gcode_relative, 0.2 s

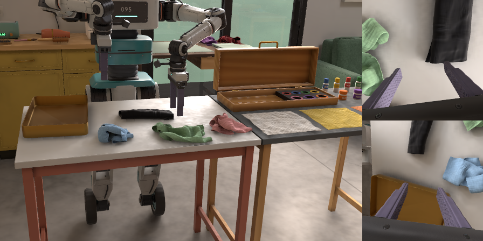R 517 -149 226, -26 0 -97, 97 -2 -26, 65. L 511 150 55, 0 0 -100, -100 -1 0, 95. Base. Camera 2111 -300 618, -90 27 -35, 27 96 3

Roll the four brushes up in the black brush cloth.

T2 G91 G1 X3.7 Y-7.0 Z-10.8 A0.2 B0.0 C-0.1 S93.5
